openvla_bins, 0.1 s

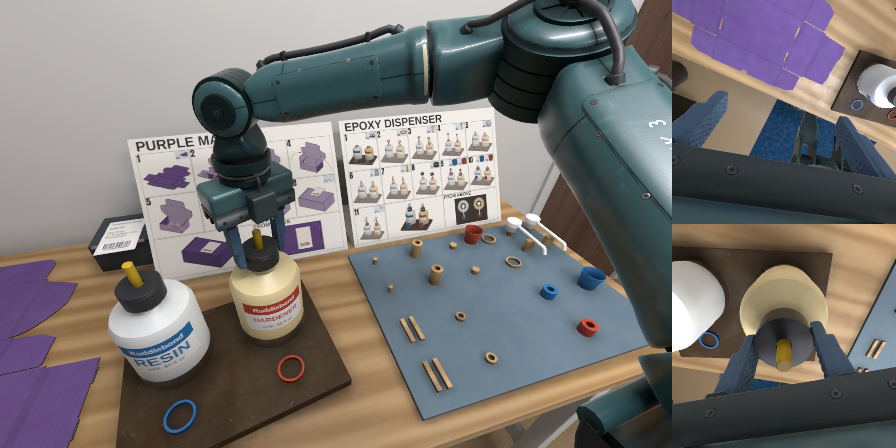R -113 38 448, 0 81 59, 76 -38 52, 53. L -542 -27 145, 0 81 59, 88 -28 38, 110. Base. Head -19 36. Camera 488, 0 -80 -59

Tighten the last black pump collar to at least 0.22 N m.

128 128 129 128 160 152 110 128 128 128 128 128 128 255 128 128 128 128 128
